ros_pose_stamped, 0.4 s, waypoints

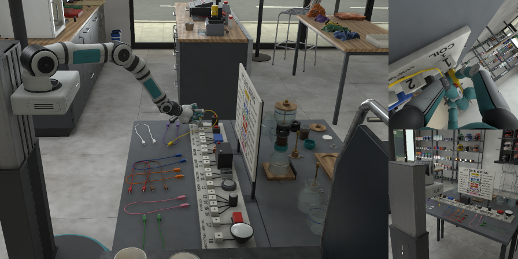R 735 467 54, 76 38 -52, 49 19 85, 38, tips 0 28 99, 13 2 141, 16 21 108, -16 21 108, -11 3 141. Base. Camera 561 -1636 1022, 6 90 -44, 100 -6 2
pose: {position: {x: 0.7355, y: 0.4672, z: 0.0540}, orientation: {x: 0.476, y: 0.731, z: 0.420, w: 0.250}}
gripper: {position: 0.0383}
thumb: {thumb_x: 0.0000, thumb_y: 0.0281, thumb_z: 0.0995}
index: {index_x: 0.0126, index_y: 0.0024, index_z: 0.1407}
middle: {middle_x: 0.0157, middle_y: 0.0215, middle_z: 0.1083}
ring: {ring_x: -0.0162, ring_y: 0.0214, ring_z: 0.1084}
little: {little_x: -0.0109, little_y: 0.0026, little_z: 0.1407}
base: {forward: 0.0000, left: 0.0000, turn_left: 0.000}

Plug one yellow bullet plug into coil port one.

pose: {position: {x: 0.7345, y: 0.4685, z: 0.0472}, orientation: {x: 0.574, y: 0.660, z: 0.376, w: 0.307}}
thumb: {thumb_x: 0.0000, thumb_y: 0.0280, thumb_z: 0.0996}
index: {index_x: 0.0003, index_y: -0.0022, index_z: 0.1351}
middle: {middle_x: 0.0157, middle_y: 0.0217, middle_z: 0.1087}
ring: {ring_x: -0.0163, ring_y: 0.0219, ring_z: 0.1089}
little: {little_x: 0.0003, little_y: -0.0017, little_z: 0.1356}
